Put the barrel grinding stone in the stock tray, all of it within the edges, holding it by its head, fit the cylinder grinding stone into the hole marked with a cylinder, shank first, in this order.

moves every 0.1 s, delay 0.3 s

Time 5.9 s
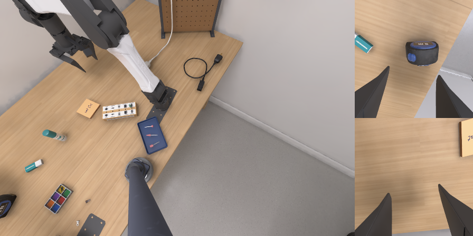C569 R404627359502600498458499409075 L342628225501600500459501409075

hold
R502500498500498499500
R506499494501494498496
R511500490502490496500
R515501486502486495497
R516500485502483495500
R516499485502482495497
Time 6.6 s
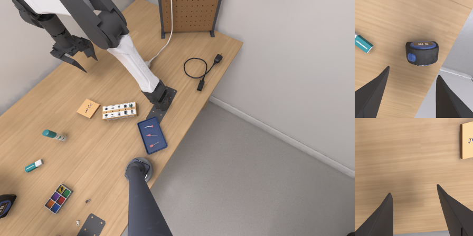C569 R406627357505600499464501407071 L342628225501600500459501409075

R515499485503481495500
R514500484504480495497
R513501485504480495500
R512501486504480496497
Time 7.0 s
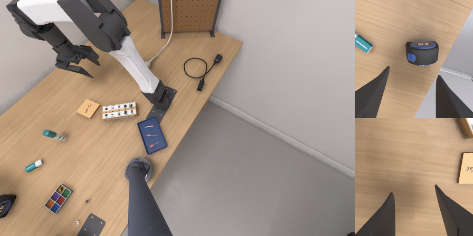C569 R412629350513599503490505401062 L342628225501600500459501409075

R513501487504480496500
R513501486504480496497
R513500486504480495500
R513499486504481496497
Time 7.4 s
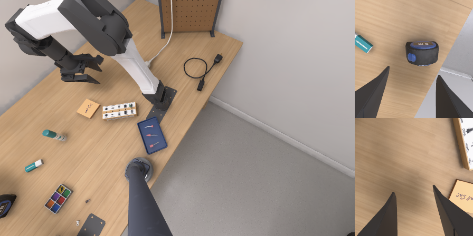C569 R416630345519598511513508401059 L342628225501600500459501409075

R513499486504480496500
R513500487504480496497
R513500487504480496500
R513499487505480496497
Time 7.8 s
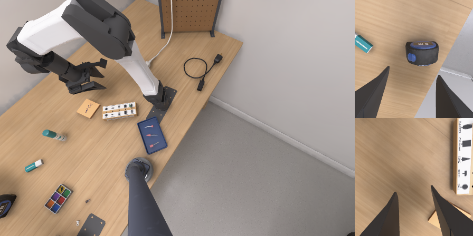C569 R422631338522595521542510410050 L342628225501600500459501409075

R513498487505480496500
R513498487505481495497
R515498488505481495500
R517497488506480494497
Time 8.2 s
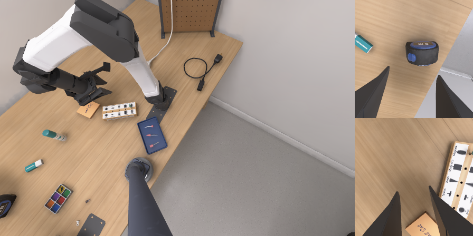C569 R427631333522592531562511422047 L342628225501600500459501409075

R518496490506480493500
R518496490506480494497
R518496491506480495500
R517496490506480495497
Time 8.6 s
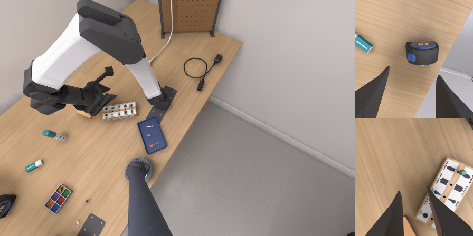C569 R432631328519588542580510441041 L342628225501600500459501409075

R515497490506481495500
R515497491507480495497
R516496491507480495500
R516496491507481496497
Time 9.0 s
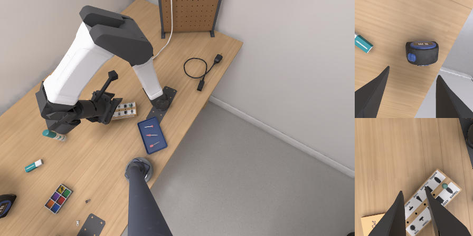C569 R438631322511584554594508468032 L342628225501600500459501409075

R514496491507481496500
R513496492507482497500
R513497493507483497500
R512500494508485497497
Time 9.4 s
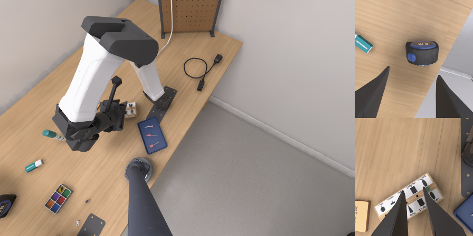C569 R443631318502579561599505491029 L342628225501600500459501409075

R509502495507488497500
R506505497505492498500
R503505499
hold
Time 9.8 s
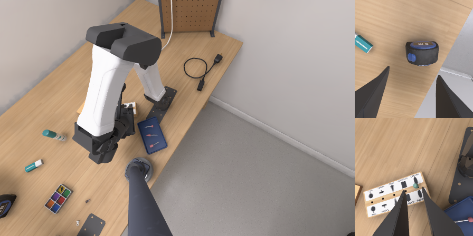C569 R447631315491575566599501512026 L342628225501600500459501409075

hold
R500502501
R499504503502501500500
R499506505504502499497
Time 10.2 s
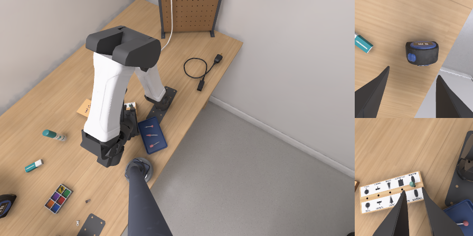C569 R448632314490574567599500515026 L342628225501600500459501409075

R497509507506503499500
R496511508507503499500
R496512508507503499500
R497512507506503499500
R498511505505502499500
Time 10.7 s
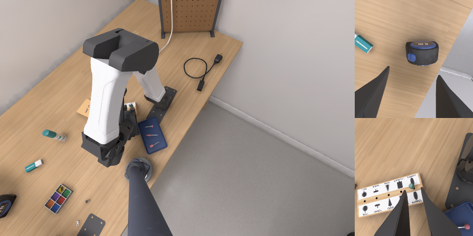C569 R447634316494570571599497512023 L342628225501600500459501409075

R498509504
R499507504
R499506504
hold
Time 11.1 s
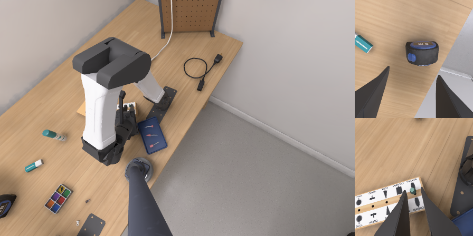C569 R447637318497565576599494509023 L342628225501600500459501409075

hold
hold
R499502501501500500495
hold
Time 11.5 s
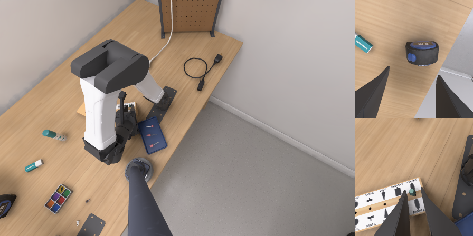C569 R447639319497565576599494508023 L342628225501600500459501409075

R499502501501499500495
hold
R499502502500500501496
hold
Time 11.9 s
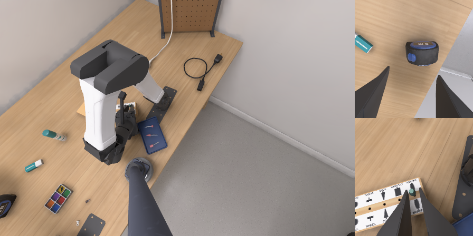C569 R447639319497565576599494509013 L342628225501600500459501409075

R499502501500500500497
hold
R499501501
R498497500499500501500
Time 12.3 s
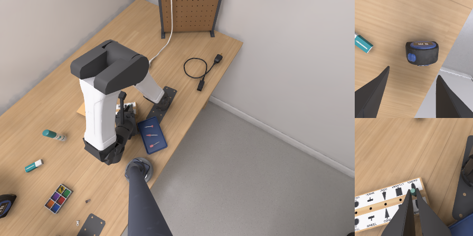C569 R446639319497565576599494508008 L342628225501600500459501409075

R498492499
R498487499
R498485499498500502500
R499485498497501503500
R500485496496503503500
R500487494494505505500
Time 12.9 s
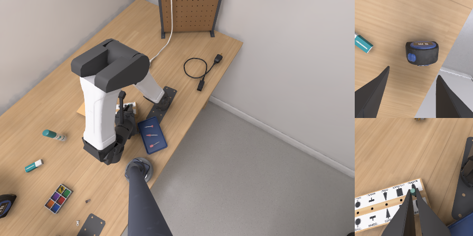C569 R446636319497565576599495509008 L342628225501600500459501409075

R500491492492507508500
R499495489489509511500
R498497486487509513500
R498498483486509514500
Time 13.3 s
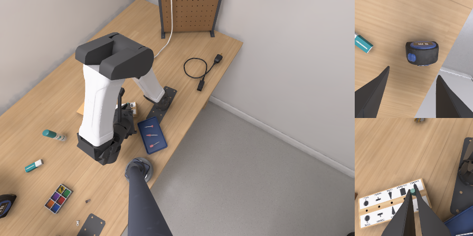C569 R446632317496569572600500505008 L342628225501600500459501409075

R498498482486509514500
R498497482486509513500
R498496481486509513500
R498496481485510513500
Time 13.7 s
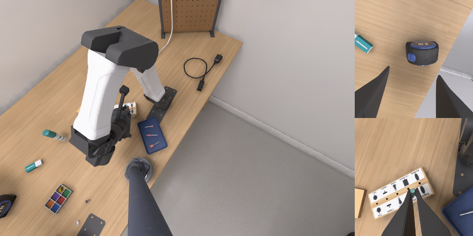C569 R446631312492578562599515493008 L342628225501600500459501409075

R499496481485510513500
R501495481485510513500
R502495480485510513500
R503495481485511512500
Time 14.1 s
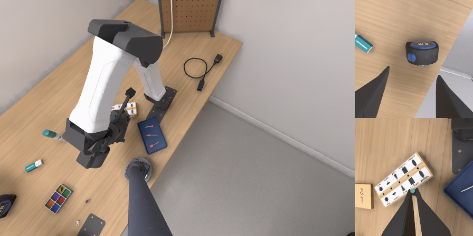C569 R446630307486585550593528477008 L342628225501600500459501409075

R504495481485511511500
R505494481484511511500
R506494481484510511500
R507495483485511511500
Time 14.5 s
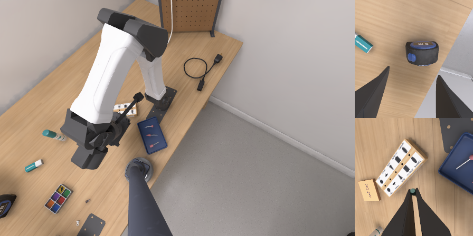C569 R447629301479590539584537460008 L342628225501600500459501409075

R508497485486511511500
R509498487487512511500
R510500488487512511500
R514503490487512510500
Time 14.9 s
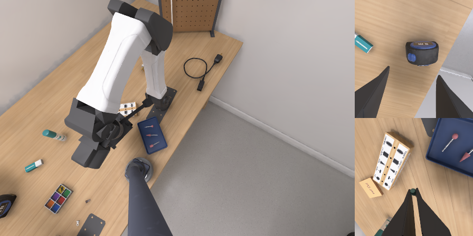C569 R450627296471592526572539442008 L342628225501600500459501409075

R517506490487512510500
R518508491487512510500
R518511492487513510500
R518513494487513510500
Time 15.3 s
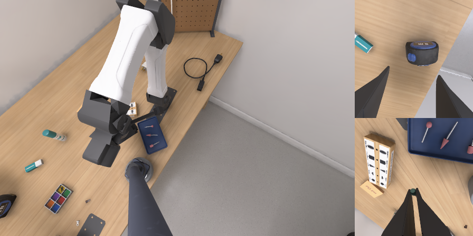C569 R455628291463592515556535425008 L342628225501600500459501409075

R517514496487512510500
R515515497487512511500
R513515497487512511500
R510515496488511511500
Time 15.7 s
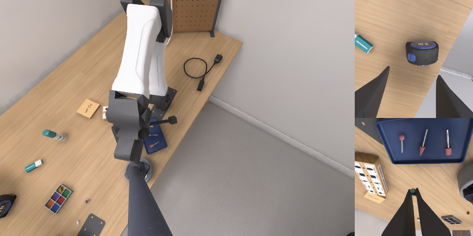C569 R462632288454588507538527412008 L342628225501600500459501409075

R508514495488509511500
R506513495490508510500
R504512495492506508500
R502510496494504506500
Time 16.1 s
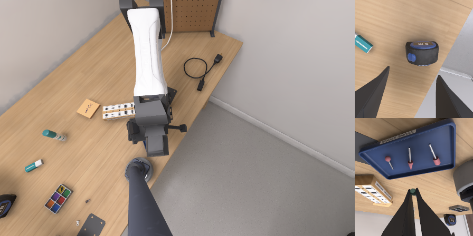C569 R468638287441581500519514403008 L342628225501600500459501409075

R501508497
R500506498499501502500
hold
hold
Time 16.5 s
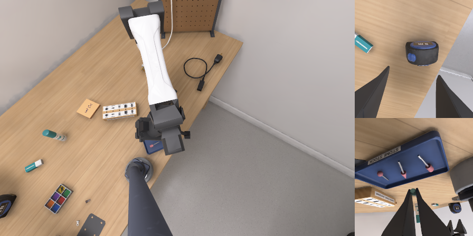C569 R469641285435576497513508401008 L342628225501600500459501409075

hold
R502506500499500500500
R504509501499501498500
R505513501
R505515500499500498500
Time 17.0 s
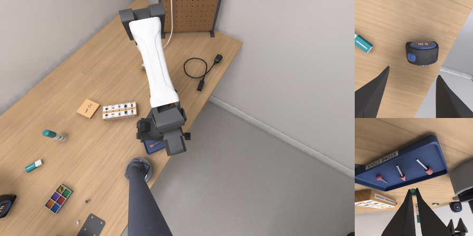C569 R470642285435576497512507401008 L342628225501600500459501409075

R505516500499500498500
R504515501
R503513501
R501511501
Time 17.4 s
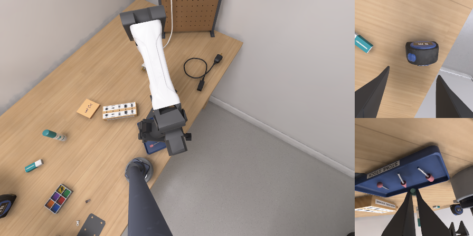C569 R471647285437577497512506401008 L342628225501600500459501409075

R501509501
R502507501
hold
R501504501
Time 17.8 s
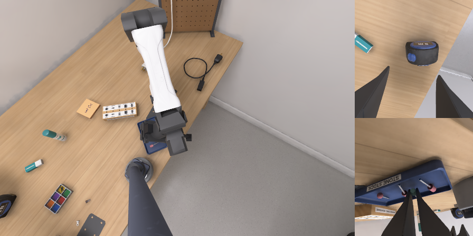C569 R471650285437577496512505401008 L342628225501600500459501409075

hold
hold
R502503501500500499509
hold
hold
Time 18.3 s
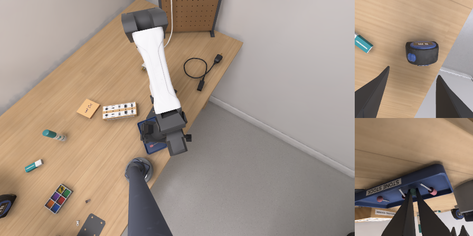C569 R471651285437577497512505401008 L342628225501600500459501409075

hold
hold
R502497500
R502490499499500498500
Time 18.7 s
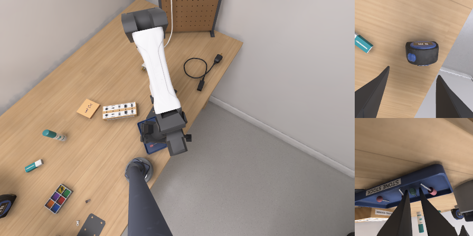C569 R471651285437577497512506401017 L342628225501600500459501409075

R503485497499499497500
R504482493499496495504
R505486488500493493500
R507490485500490491500
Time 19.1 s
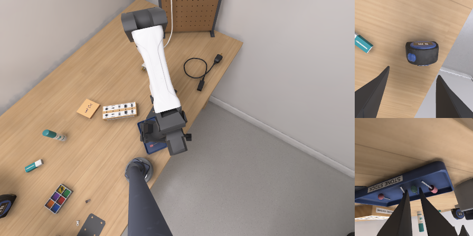C569 R472648286438578497513506401017 L342628225501600500459501409075

R508493484501489490500
R507493485501488490500
R506494487500490491500
R505496489501490493500
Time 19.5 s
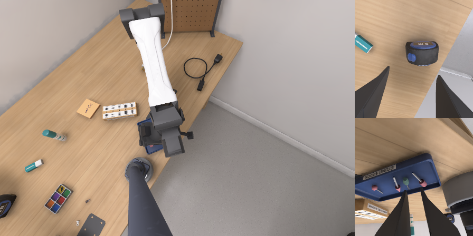C569 R474645281448585492527507404021 L342628225501600500459501409075

R503497491506483497500
R502497493512472501500
R501499495518461503500
R502499495522453504500
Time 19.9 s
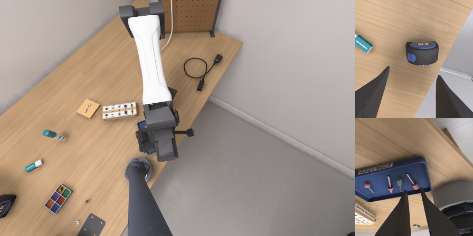C569 R475644280455589490542511410021 L342628225501600500459501409075

R502499495524449505500
R502499494524448505500
R502499495524448505500
R502499494524448505500
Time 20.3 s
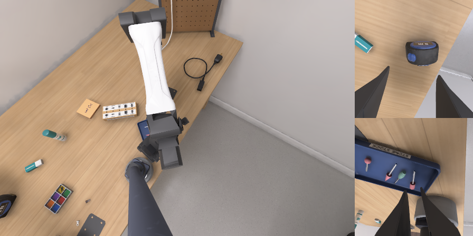C569 R475644280455589490585539464021 L342628225501600500459501409075

R503500495524448505500
R503500495524448505500
R503501496525449505500
R502503499526448505500
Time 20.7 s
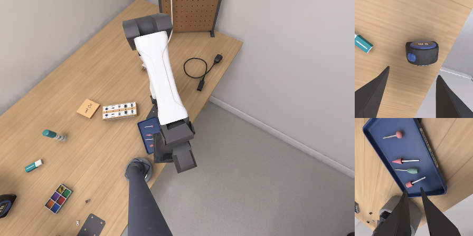C569 R475643279455589489583546533021 L342628225501600500459501409075

R501504501527448506500
R501504501527448506500
R502502500526448505500
R502500500525450504500
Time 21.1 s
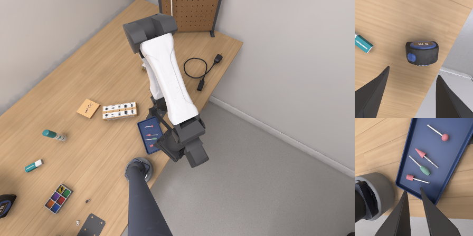C569 R475643278455589489524524594021 L342628225501600500459501409075

R502501502522455504500
R501502503519463504500
R499503502512478500500
R497504500506491495500
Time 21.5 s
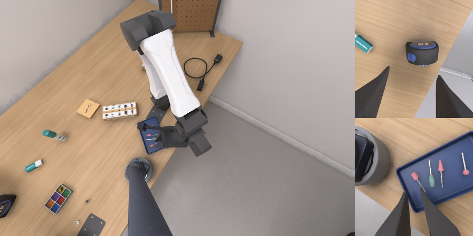C569 R476643277456589488467496594021 L342628225501600500459501409075

R494504501502498490500
R492504502501500487500
R492505501500500486500
R493506499500499487500
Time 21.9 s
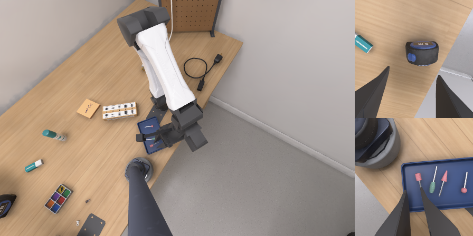C569 R474644277462592489449489585021 L342628225501600500459501409075

R495507499500499491500
R497506500500500494500
hold
R500502500
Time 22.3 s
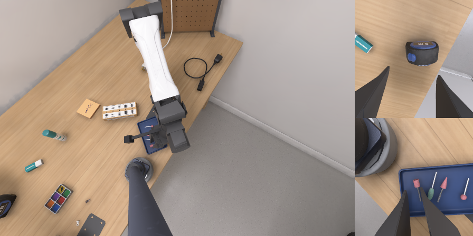C569 R471646277477597490447496585021 L342628225501600500459501409075

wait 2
R499504500500499500500
R497507501500498501500
R495510502
R494511501500499501500
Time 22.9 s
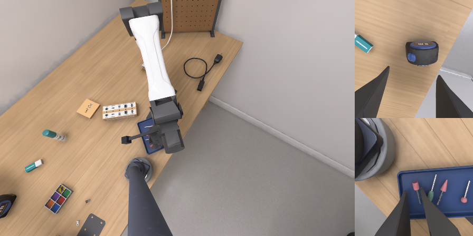C569 R471647277479597491448497585021 L342628225501600500459501409075

R494509500500499502500
R495508500
R497508500
R498507500501499501500
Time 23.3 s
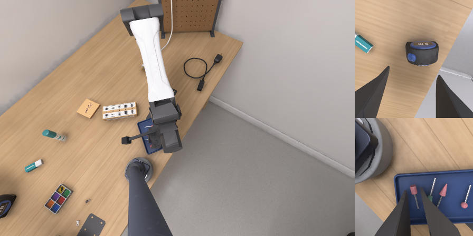C569 R469650277478597491446496584021 L342628225501600500459501409075

hold
hold
hold
R498502501500500501495
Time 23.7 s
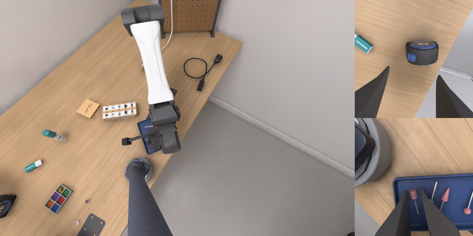C569 R469652277478597491446496584021 L342628225501600500459501409075

hold
R498502500500500501495
R498502500
R498502501501500501497
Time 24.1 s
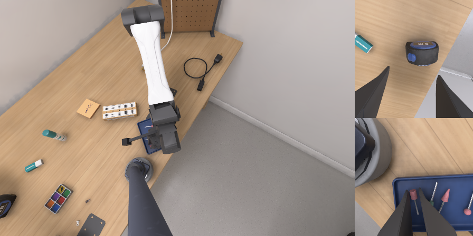C569 R469652277478597491446496584016 L342628225501600500459501409075

hold
R498502501500500501497
hold
R498499501
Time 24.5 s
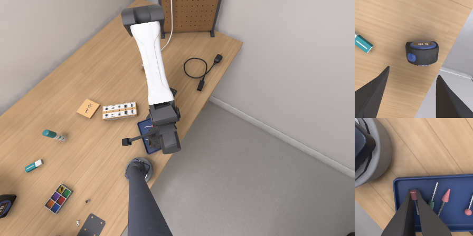C569 R469652277478597491446496584009 L342628225501600500459501409075

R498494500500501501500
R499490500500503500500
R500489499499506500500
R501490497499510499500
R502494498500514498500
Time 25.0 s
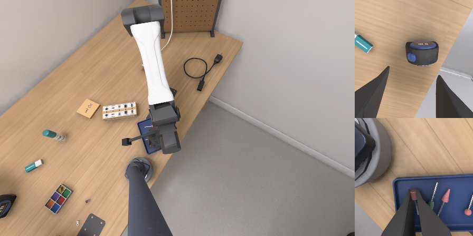C569 R469651278477597492447494584009 L342628225501600500459501409075

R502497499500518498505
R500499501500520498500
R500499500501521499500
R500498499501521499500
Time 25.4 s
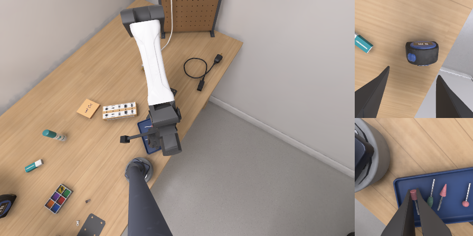C569 R469649277478597494459496591010 L342628225501600500459501409075

R500498500500521499500
R500498501500520499500
R500499501501520500500
R500499500501520500500
